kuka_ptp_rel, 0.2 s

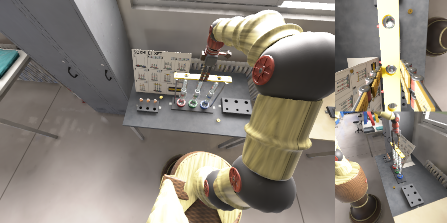R joints -15 10 26 85 0 59 -86, 597 157 1118, 0 0 -100, -98 -20 0, 39. Torso joints 268. Base. Camera 36 211 1736, 40 12 -91, 29 -96 0

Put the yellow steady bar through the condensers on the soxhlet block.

PTP_REL {A1 0.00, A2 0.10, A3 0.25, A4 0.17, A5 0.00, A6 -0.52, A7 0.00}
GRIP(30.7)
